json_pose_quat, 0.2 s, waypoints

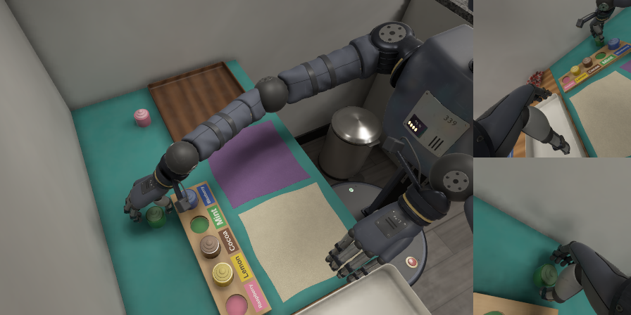R 780 -199 47, 0 0 -100, 97 -23 0, 60, tips 15 9 124, 21 84 126, 4 84 125, -13 84 122, -27 86 109. L 456 142 219, 0 0 -100, -100 0 0, 96, tips 15 12 123, 21 -106 124, 4 -106 125, -13 -107 122, -28 -104 102. Base. Camera 768 231 837, -27 -50 -82, -88 47 0
{"right": {"position": [0.780, -0.199, 0.047], "rotation": [0.001, -0.783, -0.622, 0.000], "gripper": 0.060, "thumb": [0.015, 0.009, 0.124], "index": [0.021, 0.084, 0.126], "middle": [0.004, 0.084, 0.125], "ring": [-0.013, 0.084, 0.122], "little": [-0.027, 0.086, 0.109]}, "left": {"position": [0.456, 0.142, 0.219], "rotation": [0.000, 0.707, -0.707, 0.000], "gripper": 0.096, "thumb": [0.015, 0.012, 0.123], "index": [0.021, -0.106, 0.124], "middle": [0.004, -0.106, 0.125], "ring": [-0.013, -0.107, 0.122], "little": [-0.028, -0.104, 0.102]}, "base": [0.000, 0.000, 0.000]}

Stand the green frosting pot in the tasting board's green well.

{"right": {"position": [0.779, -0.199, 0.032], "rotation": [0.000, -0.783, -0.622, 0.000], "ring": [-0.013, 0.085, 0.122]}}
